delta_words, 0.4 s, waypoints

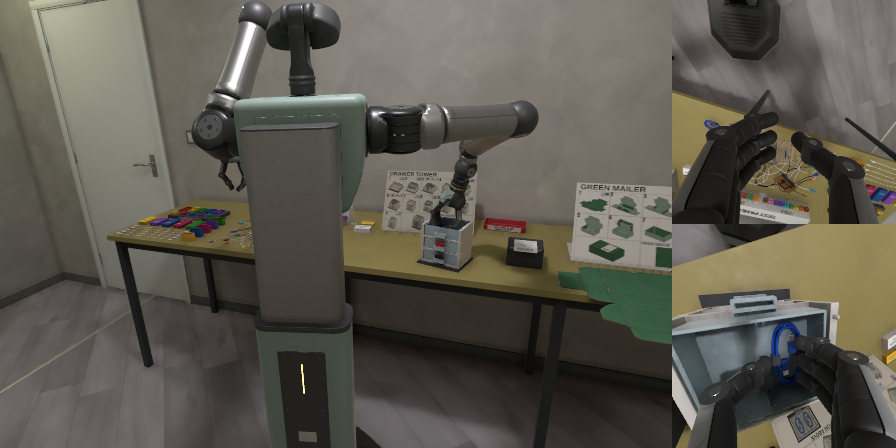R 383 517 1455, -25 95 19, -75 -32 58, 26, tips 0 -22 145, 23 21 147, 0 21 147, -23 21 147. L -371 324 1419, -1 100 1, -99 -1 11, 15, tips 0 17 144, 23 -15 146, 0 -16 146, -23 -15 146. Base. Camera 659, -1 32 95, 100 4 0

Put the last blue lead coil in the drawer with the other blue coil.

R right 3 up 20 near 3 tipnear 5 tipright 6 open 1t500499500i500499500m500500500r500500500 L right 0 open 1t500500500i500500500m500500500r500499500 B500500500
